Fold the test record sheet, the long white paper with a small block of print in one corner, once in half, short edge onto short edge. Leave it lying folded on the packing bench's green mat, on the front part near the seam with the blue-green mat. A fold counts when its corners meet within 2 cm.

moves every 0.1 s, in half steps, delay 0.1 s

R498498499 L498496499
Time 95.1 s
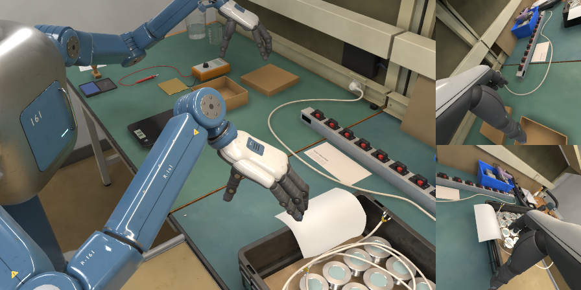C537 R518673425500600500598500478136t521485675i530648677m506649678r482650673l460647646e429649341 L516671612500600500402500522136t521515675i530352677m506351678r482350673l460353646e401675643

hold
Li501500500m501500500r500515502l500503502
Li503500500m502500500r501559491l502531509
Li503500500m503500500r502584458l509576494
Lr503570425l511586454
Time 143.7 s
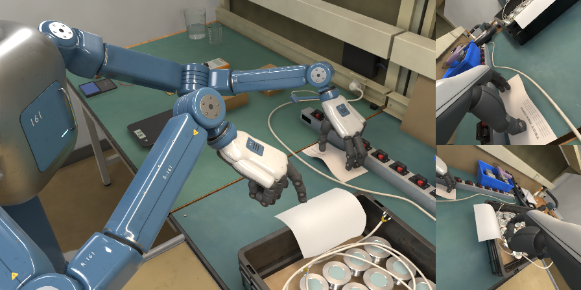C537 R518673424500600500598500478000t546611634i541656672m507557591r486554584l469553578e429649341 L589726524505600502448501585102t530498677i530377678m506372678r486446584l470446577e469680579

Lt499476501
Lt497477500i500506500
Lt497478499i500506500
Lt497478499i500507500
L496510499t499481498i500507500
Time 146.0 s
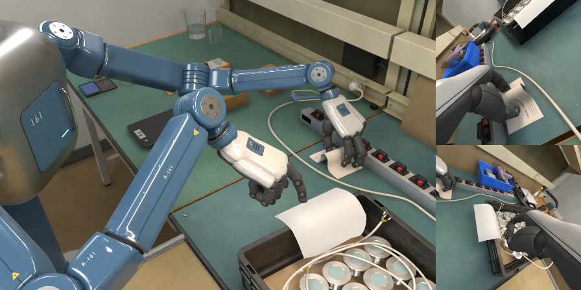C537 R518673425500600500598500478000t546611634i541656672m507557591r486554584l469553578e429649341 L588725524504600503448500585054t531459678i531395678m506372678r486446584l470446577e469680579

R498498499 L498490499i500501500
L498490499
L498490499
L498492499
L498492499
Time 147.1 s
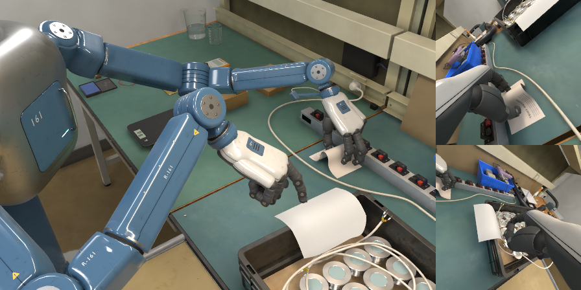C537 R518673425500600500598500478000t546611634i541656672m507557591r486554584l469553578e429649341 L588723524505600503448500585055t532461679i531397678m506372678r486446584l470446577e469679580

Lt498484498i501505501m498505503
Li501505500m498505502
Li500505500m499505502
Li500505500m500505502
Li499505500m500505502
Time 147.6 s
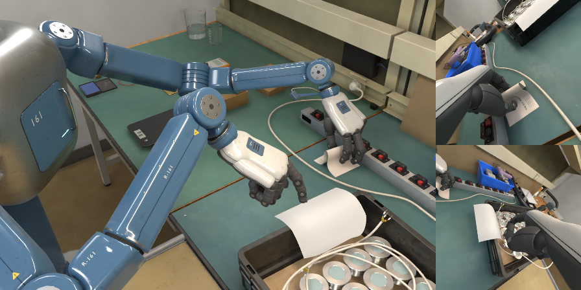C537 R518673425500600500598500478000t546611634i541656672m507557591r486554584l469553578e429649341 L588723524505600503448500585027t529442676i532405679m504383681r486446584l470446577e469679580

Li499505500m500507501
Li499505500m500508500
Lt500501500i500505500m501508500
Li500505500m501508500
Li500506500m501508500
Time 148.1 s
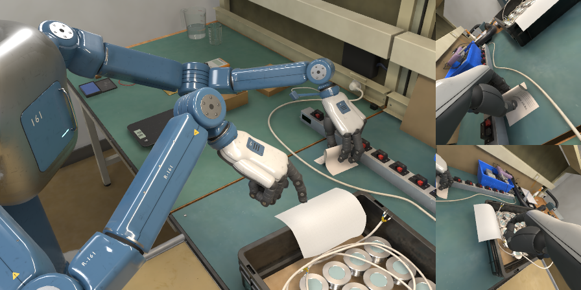C537 R518673425500600500598500478000t546611634i541656672m507557591r486554584l469553578e429649341 L588723524505600503448500585018t529442676i531413679m504394682r486446584l470446577e469679580

Li499507499m500509499
Li499508498m500509499
Li499509497m500509498
Lm501509498
Lm501509498
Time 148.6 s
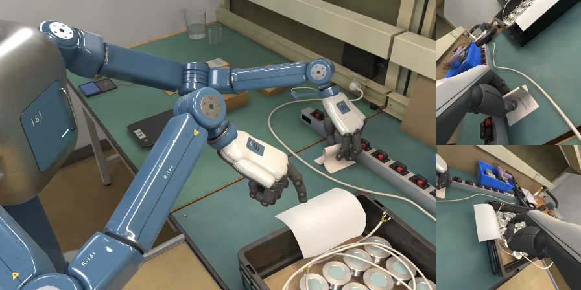C537 R518673425500600500598500478000t546611634i541656672m507557591r486554584l469553578e429649341 L588723524505600503448500585007t529444677i530423677m505408681r486446584l470446577e469679580

R496498501 Lm500508498
R483500515500498500500 L498494499m500508498
R465504533500494500500 L496490501
R447510552500490498500 L494472500502498501500m500504499
R434512568500488498500 L490450500505494503500
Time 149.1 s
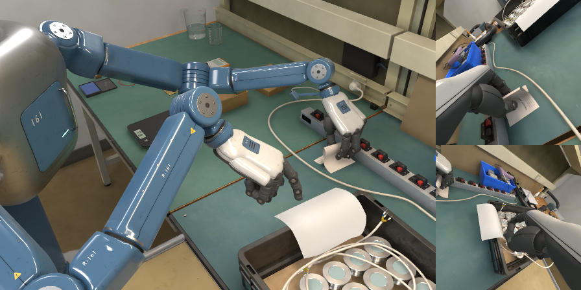C537 R513674429501600500598499481000t546611634i541656672m507557591r486554584l469553578e430651342 L588722525504600503447500585002t529444677i530423677m505420678r486446584l470446577e469678580

R428514574500486500500e514516523 L481428499505490505500
R426514574500486500500e516514525 L469420499508486506500
R428514574500486500500e520514532 L451432502510482508500
R428514576500486502500e524516537 L435450504511480510500
R428512576500486502500 L419470506512478514500
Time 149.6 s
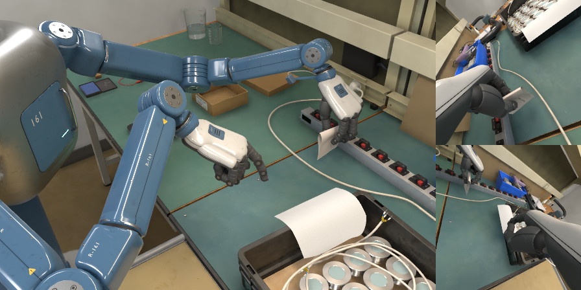C537 R496678447503600500600497492000t546611634i541656672m507557591r486554584l469553578e433654347 L582706525500600509439493579001t529444677i530423677m505421678r486446584l470446577e469675585

R428514576500486500500e526504537 L407486507512476516500
R428514574500486500500e529480534 L399496509512476516500
R428514574500488502500e533470535 L393498510513476517500
R430516573500488502500e536464538 L391500510511476520500
R430518573502486500500e535466541 L393502510511476520500
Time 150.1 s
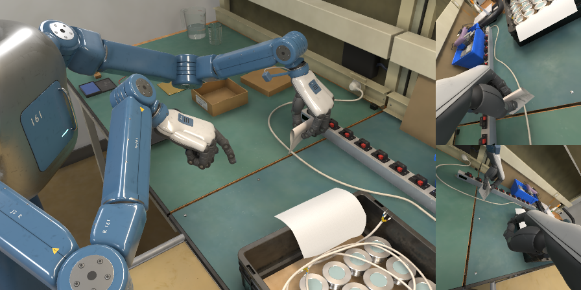C537 R475683470503600500600497505000t546611634i541656672m507557591r486554584l469553578e443650360 L553702528484597518423476560001t529445677i530423677m505421678r486446584l470446577e460679598

R429522571502486500500e534468545 L394502512511476520500
R431528569500486502500e531490558 L393502510509476520500e481484540
R431530571500488502500e530496565 L393502510507476521500e486452559
R433532570500488502500e531484568 L394502514507474521500e486436567
R432534568500486500500e528494571 L392502514507474521500e483434564
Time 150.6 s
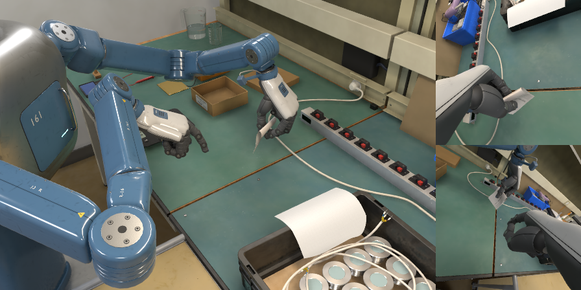C537 R458690488504600500599496516000t546611634i541656672m507557591r486554584l469553577e451646373 L527702531467592520417462541001t529445677i530423677m505421678r486446584l470446577e454676609

R432536568502486500500e521518575 L392502514505474521500e481442554
R434538568502488500500e515532577 L394502512503476522500e477454549
R440540566502488500500e511534576 L394504514501476522500e471472540
R450546566502488500500e507532568 L396508513501474522500e467488535
R460552563502488500500e501536562 L402516514501474522500
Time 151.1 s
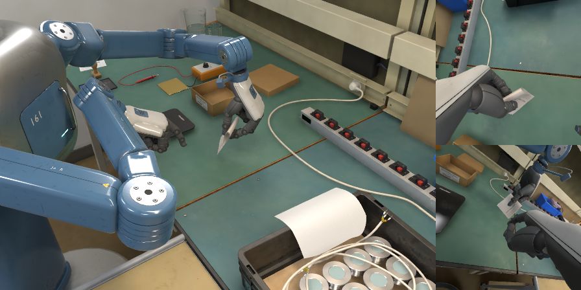C537 R440702509505600501596495529000t546611634i541656672m507557591r486554584l469553577e457651400 L495704535447584513418445517001t529445677i530423677m505421678r486446584l470446577e444661627

R477556555502488500500e488562542 L415526513501476522500
R491558548502490500500e473592523 L429538512501476522500
R509554537502492500500e466596504 L451546508500480518500
R523550527502494500500e474562494 L473548507499484515500
R535542516 L493546506500488510500
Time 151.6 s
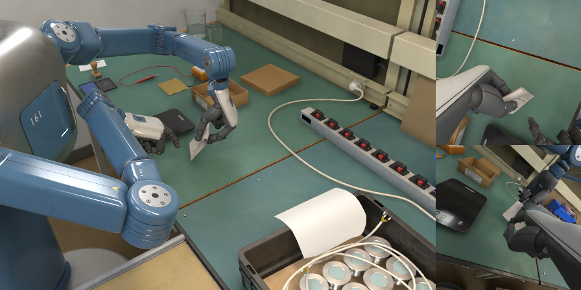C537 R437717523505600501593495537000t546611634i541656672m507557591r486554584l469553577e452670407 L476713538432574500426432500001t529445677i530423677m505421678r486446584l470446577e435662633

R541534508504498499500e486524479 L509542504500494506500
R538524503e486526477 L515532501
R531514499 L514520499500498500500
R519504495 L508508500
R505500497
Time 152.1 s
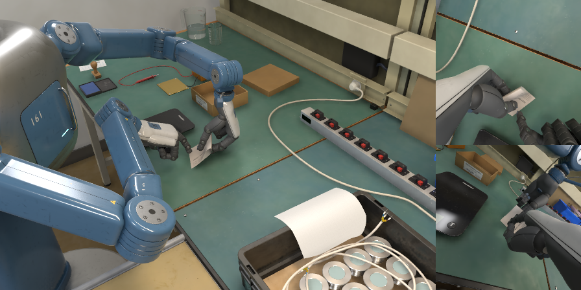C537 R447724525504600502592495539000t546611634i541656672m507557591r486554584l469553577e450673404 L479722539429570496430429497001t529445677i530423677m505421678r486446584l470446577e435665632

hold
hold
hold
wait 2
R498496499
L500498498
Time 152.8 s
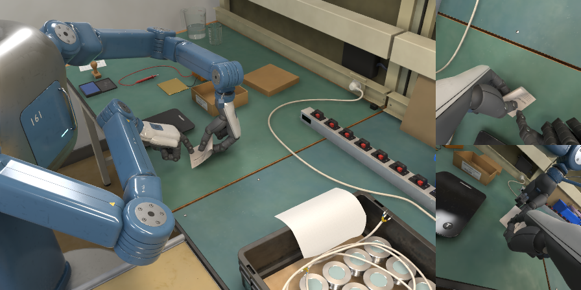C537 R447725525505600502592495539000t546611634i541656672m507557591r486554584l469553577e450674403 L479722539429570496430429497001t529445677i530423677m505421678r486446584l470446577e435665632

hold
R498498499
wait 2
L498500499
L498502499
L498502499
L498502499
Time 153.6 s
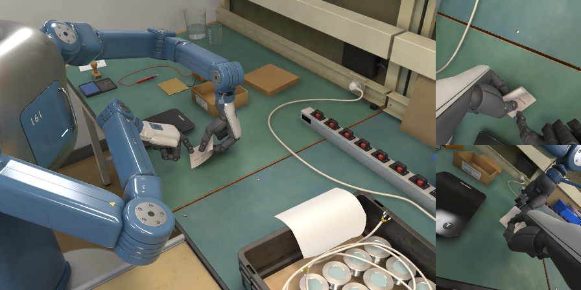C537 R447724525505600502592495539000t546611634i541656672m507557591r486554584l469553577e450673403 L479723539429570496430429497001t529445677i530423677m505421678r486446584l470446577e435665632

hold
Lm501499501
Lm501497501
Lm502496502
R501498496 Lm501495502
R508502492 Lm500494502
R516504488 Lm498494502
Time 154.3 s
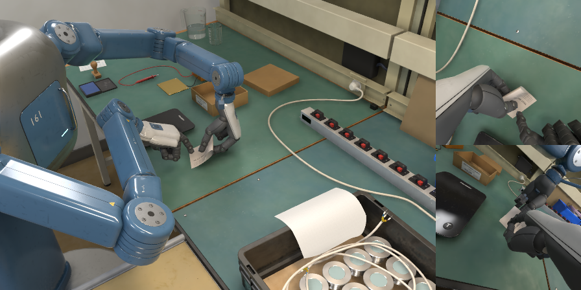C537 R448724524505600502592495539000t546611634i541656672m507557591r486554584l469553577e450673402 L479723539429571497429429497001t529445677i530423677m507422678r486446584l470446577e435665632

R516506488
R512506489 Lm498494502
R504508493 Lm498494502
R500508498
R498510499
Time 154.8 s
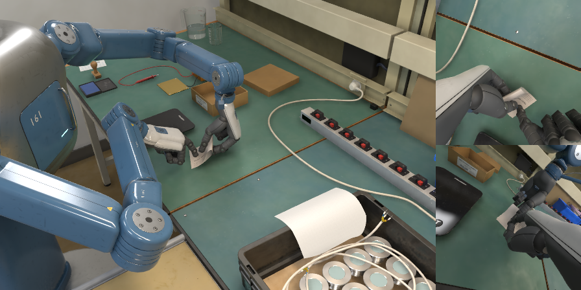C537 R451727522505600502592495539000t546611634i541656672m507557591r486554584l469553577e449674399 L479723538429571497429429497001t529445677i530423677m505421678r486446584l470446577e435665632

R498512499 Lm500495502
R498512499 Lm501496502
R498512499 Lm502496502
Ri500498501 L498500499m502497502
R500506498 Lm502498501
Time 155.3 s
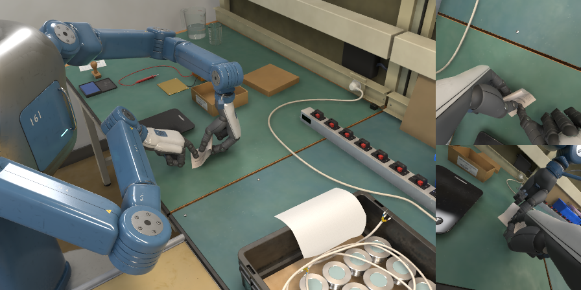C537 R451729522507600504592492538000t546611634i540657672m507557591r486554584l469553577e448675399 L479723539430571497429430497001t529445677i530423677m506420678r486446584l470446577e435665632

Ri501497501 Lm500498501
Lm499498500
hold
Lm498498499
Lm498497500
hold
R498504499i501497501 Lm499496502
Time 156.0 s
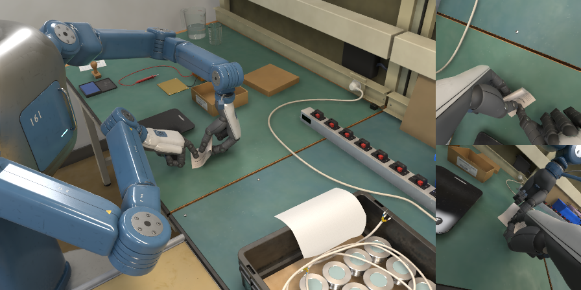C537 R451729522507600504592492538000t546611634i541657672m507557591r486554584l469553577e448675399 L479723538429571497429429497001t529445677i530424677m505422677r486446584l470446577e435665632

L500498500500500498500t491505499i505494501m503496501r499497509l500499505
L506496499500500492500t489510499i506489501m504492501
L512492497501500487500t491514499i505484501m505486501r500497508l501499504
L514492497500500484500t499512500i501488500m504482501r500499502l501500502
L514492497500500482500t502510501i499491500m504479501r500499501l501500502
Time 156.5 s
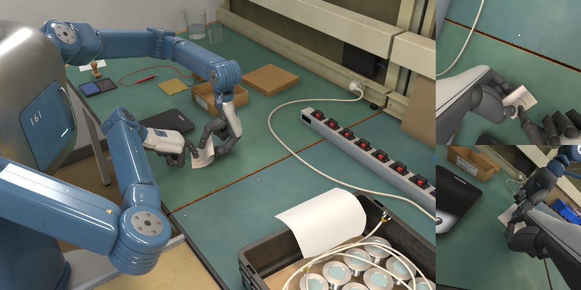C537 R451729522507600504592492538000t546611634i541657672m507557591r486554584l469553577e448675399 L481722538434575497425434497022t519456676i535410678m509415676r486443593l470445582e435664632

L514494497501500479500t502509501i498492500m503477501
Ri501496502 L514494497501500477500m503480501l500499502
L514496497500500475500m502485502
L512496497502500473500i500499500
L510496498501500469500m499495502
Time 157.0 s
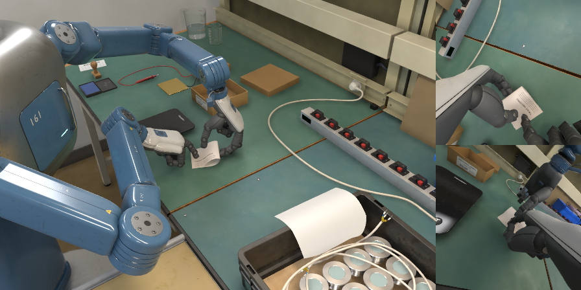C537 R451728522507600504592492538000t546611634i541656672m507557591r486554584l469553577e448675399 L487721538454589498411454496049t521466677i533401678m513391677r486443594l470445585e432661636

L510496498500500467500m498499502
L510494498500500467500m499503501
R498504499 L512494497500498467500m497509500
Ri500496501 L514494497500498467500m498510499
L514496497501500469500
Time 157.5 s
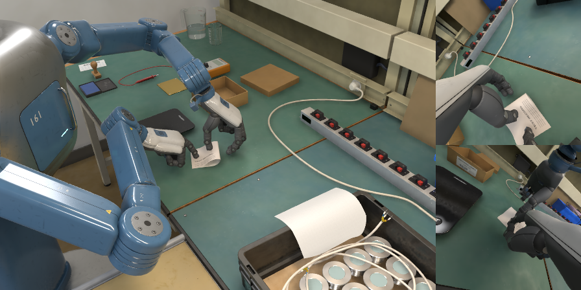C537 R451728522507600504592492538000t546611634i541656672m507557591r486554584l469553577e448675399 L492721538480598499402480495048t521467677i533400678m510395679r486443594l470445585e427659640

L511498495501500471500
L511502495502500473500
L511504495502500477500
L513504495501500481500
L513504495501500485500
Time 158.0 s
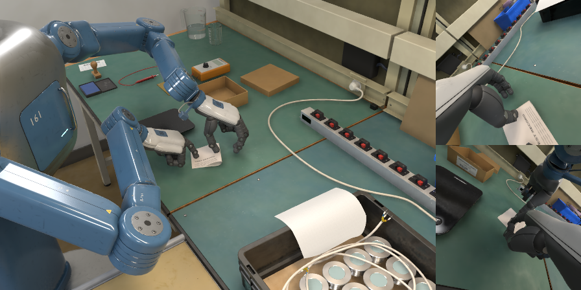C537 R451728522507600504592493538000t546611634i541656672m507557591r486554584l469553577e448675399 L497722537506600501400506495048t521469677i533400678m509400678r486443594l470445585e423661641

L510504498500500490500
L506500499t501494499
Lt501492499
Ri500495502 Lt501490498
Lt500490498
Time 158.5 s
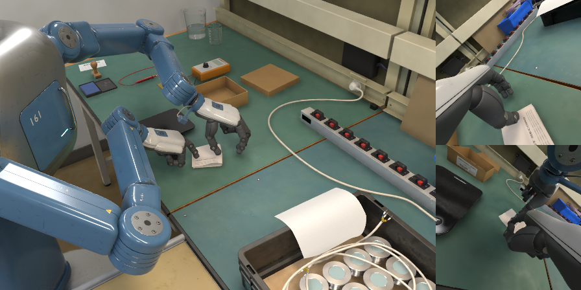C537 R451728522507600504592493538000t546611634i541657672m507557591r486554584l469553577e448675399 L499722537510600500401510495051t521472677i533400678m509400678r486443594l470445585e422662641

Ri500495503 L500500500t500489498
R495504497 L500504500t500490498
Ri500493503 L500508500t500490498
L500508500t501490498
Ri500492503 L502506500t501490499
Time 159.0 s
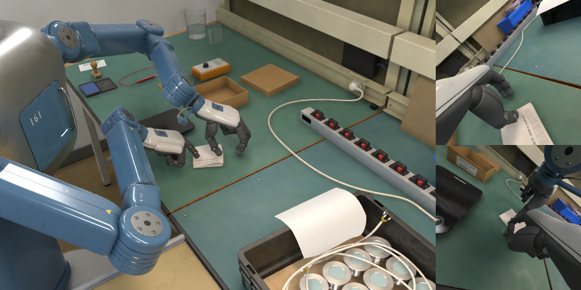C537 R451728522507600504592492538000t546611634i541658672m507557591r486554584l469553577e448675399 L499724537510600500401510495047t521468676i533400678m509400678r486443594l470445585e422662641

Ri500491503 L502506500t501490499
L500498500
Ri500490503 L500498500t501490499
Ri500492502
Ri500491502
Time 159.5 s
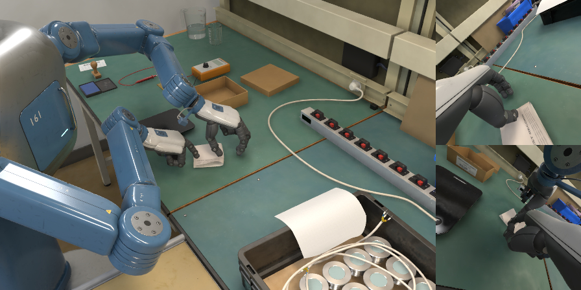C537 R451728522507600504592492538000t546611634i541658672m507557591r486554584l469553577e448675399 L499724537510600500401510495045t521466677i533400678m509400678r486443594l470445585e422662641

Ri500490503 Lt501491498
hold
L502500500
Ri500489504 L502502500
L502504500t501492498
hold
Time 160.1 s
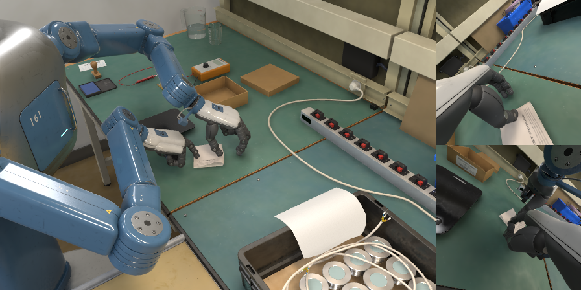C537 R451729522507600503592493538000t546611634i541658672m507557591r486554584l469553577e448675399 L499724536510600500401510496045t521466676i533400678m509400678r486443594l470445585e422662641

R496506499i499488504
Lt501492499
R493504498i499488504
L502496500
L500480500
L502466491
Ri499488504 L506462476
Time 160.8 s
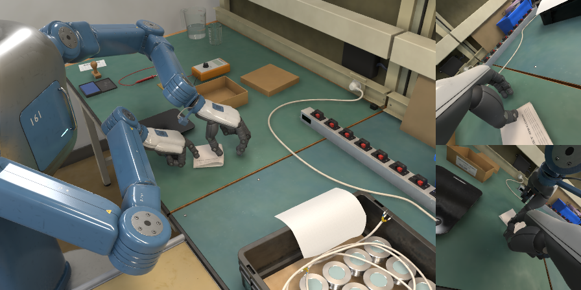C537 R452728522507600504592492538000t546611634i541657672m507557591r486554584l469553577e448675399 L499722536510600500401510495045t521467677i533400678m509400678r486443594l470445585e423662641

L510472458
R495504497 L511488446
L506506451t500500501
L502522473t499506501
L498528490t499507501
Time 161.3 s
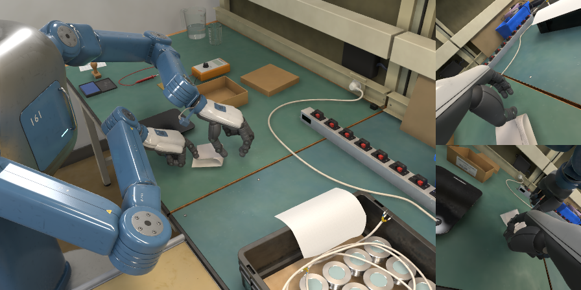C537 R452728522507600504592492538000t546611634i541655673m507557591r486554584l469553577e448675399 L502720526510600500401510495039t522460676i533400678m509400678r486443594l470445585e430673631

L495528497
L498520499
Ri500491503
L500498500t500501500
L500480498t501502500
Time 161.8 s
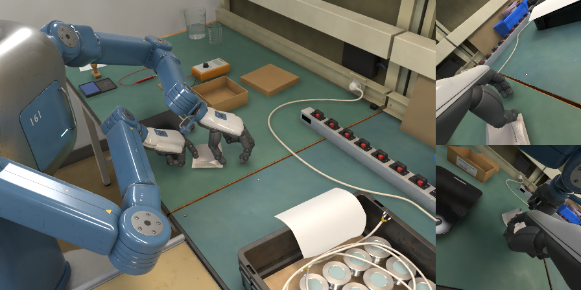C537 R451728522507600504592492538000t546611634i541655673m507557591r486554584l469553577e448675399 L501724525510600500401510495044t521465676i533400678m509400678r486443594l470445585e429674631

R495504497 L498466507e504478509
R495504497i500492502 L497460521
L497472538
Ri499493502 L496490548t500499500
Ri499494502 L497508544
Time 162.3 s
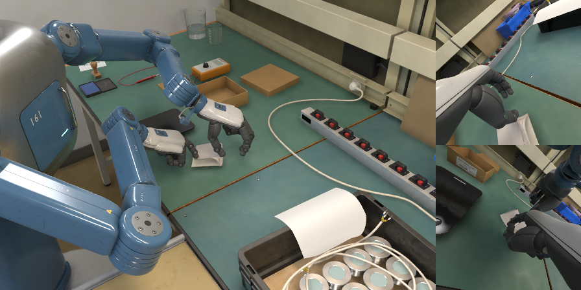C537 R451728522507600504592492538000t546611634i541654673m507557591r486554584l469553577e448675399 L501718531510599501401510495046t522467676i533400678m509400678r486443594l470445585e426665638

L498522523
Ri500494502 L500530506
Ri500495502 L498528500
L498520499
hold
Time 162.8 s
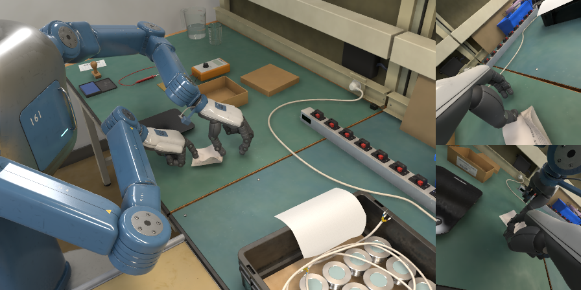C537 R451728522507600504592493538000t546611634i541654673m507557591r486554584l469553577e448675399 L501724536510600500401510495044t522466676i533400678m509400678r486443594l470445585e423664640

Ri500495502 L498498499t500501501
Ri500495502 L498480499t500502501
Ri500496502 L498466507
L498462523
Ri500497501 L497472538
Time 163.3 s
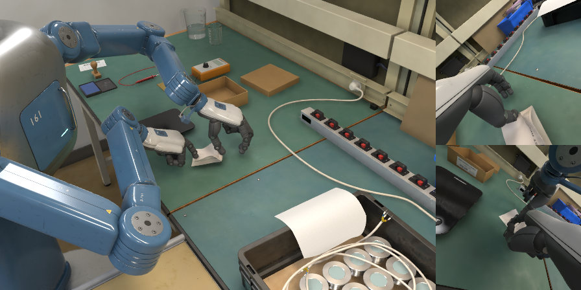C537 R451728522507600504592492538000t546611634i541654673m507557591r486554584l469553577e448675399 L501720537510599500401510495045t521467677i533400678m509400678r486443594l470445585e422660642

L497490546
R498504499i500497501 L498508542
Ri500497501 L498522525
Ri500498501 L498528509
L498528500
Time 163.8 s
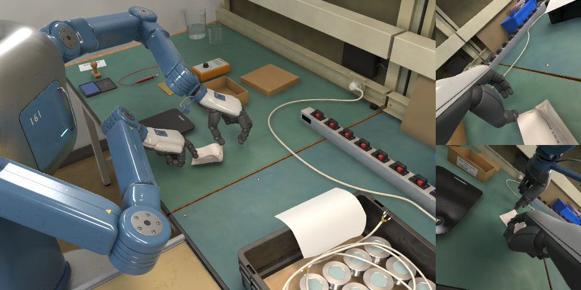C537 R451728522507600504592492538000t546611634i540655673m507557591r486554584l469553577e448675399 L501721546510599500401510496045t521467677i533400678m509400678r486443594l470445585e416651647

L500520498
Ri501498500 L498510499
Ri501498500
Ri501498500
R498504499
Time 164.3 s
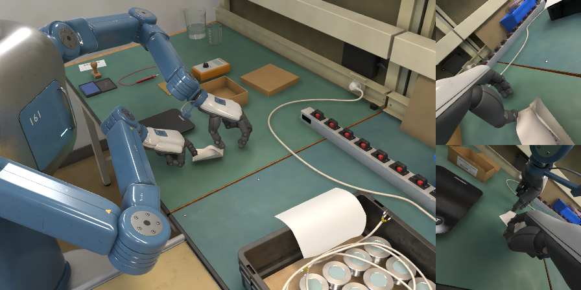C537 R451728522506600503592493538000t546611634i541655672m507557591r486554584l469553577e448675399 L501724547509600500401509496044t521466677i533400678m509400678r486443594l470445585e416652647

R497500497i501498501 L498500500
R499490496 L498490500
R498474492i500498501 L498474500t500501500
R490460486 L497456503
R482452476i499502499e508478490 L498444507
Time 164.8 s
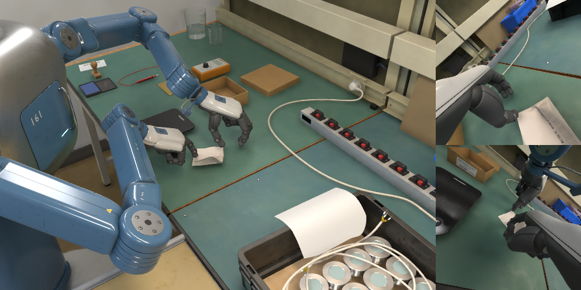C537 R450724521505600503592494539000t546611634i541654673m507557591r486554584l469553577e449674398 L501720547510599500401510495045t521467677i533400678m509400678r486443594l470445585e416650648

R474450463e507476480 L497438513
R468450452e503476472 L499432519
R460450446 L497428521
R462454448 L497430521
R469464456 L497446519
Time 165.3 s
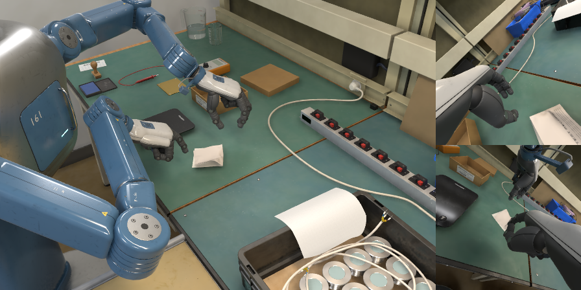C537 R442711509506600503592494539000t546611634i541656672m507557591r486554584l469553577e449669389 L501702553510599500401510495045t521467677i533400678m509400678r486443594l470445585e412636652

R481476472 L499464513
R491490488 L499484504
R497498497 L498496500
R498500499498502500500
hold
